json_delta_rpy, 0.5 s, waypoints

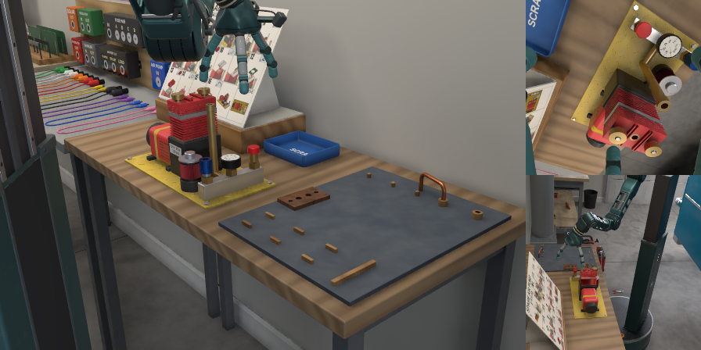R 170 529 207, 0 0 -100, -79 -62 0, 148, tips 0 -85 152, 74 43 152, -74 43 152. Base. Camera 253 -648 468, -3 93 -38, 100 2 -3

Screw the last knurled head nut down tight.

{"arm": {"position": {"x": -30.2, "y": 9.3, "z": 0.0}, "rotation": {"roll": 0.0, "pitch": 0.1, "yaw": 9.4}, "grip": 0.88, "thumb": {"thumb_x": 0.0, "thumb_y": 12.3, "thumb_z": 0.5}, "index": {"index_x": -12.2, "index_y": -7.0, "index_z": 0.7}, "middle": {"middle_x": 11.7, "middle_y": -7.0, "middle_z": 0.8}}}
